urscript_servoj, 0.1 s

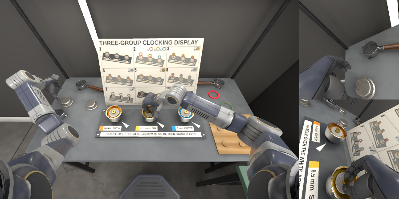R joints 34 54 -89 93 53 -55 3, 473 -2 65, 0 0 -100, 57 82 -1, 11, tips 15 33 124, 23 60 125, 6 58 125, -10 40 59, -21 40 53. L joints 31 47 14 58 5 -70 -24, 583 534 91, 0 0 -100, -94 -34 0, 75, tips 15 -2 124, 24 -92 125, 6 -92 125, -10 -40 66, -21 -40 59. Torso joints 664. Base. Head 0 53. Camera 109 0 658, 60 0 -80, 0 -100 0
servoj([0.5996, 0.9483, -1.5579, 1.6166, 0.9190, -0.9661, 0.0501]) # right
rq_move(226) # right
set_thumb([0.015, 0.033, 0.124]) # right
set_index([0.023, 0.060, 0.125]) # right
set_middle([0.006, 0.058, 0.125]) # right
set_ring([-0.010, 0.040, 0.059]) # right
set_little([-0.021, 0.040, 0.053]) # right
servoj([0.5413, 0.8263, 0.2398, 1.0049, 0.0794, -1.2167, -0.4179]) # left
rq_move(55) # left
set_thumb([0.015, -0.002, 0.124]) # left
set_index([0.024, -0.092, 0.125]) # left
set_middle([0.006, -0.092, 0.125]) # left
set_ring([-0.010, -0.040, 0.066]) # left
set_little([-0.021, -0.040, 0.059]) # left
set_torso([0.664])
set_base([0.000, 0.000, 0.0000])
set_head([0.0002, 0.9252])

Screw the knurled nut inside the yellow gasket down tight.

servoj([0.5488, 0.8439, -1.5257, 1.7008, 0.5195, -1.1422, 0.5657]) # right
rq_move(255) # right
set_thumb([0.017, 0.050, 0.119]) # right
set_index([0.022, 0.053, 0.122]) # right
set_middle([0.006, 0.049, 0.121]) # right
set_ring([-0.010, 0.041, 0.057]) # right
set_little([-0.021, 0.040, 0.052]) # right
rq_move(56) # left
set_little([-0.021, -0.040, 0.060]) # left
set_base([0.000, 0.000, 0.0002])
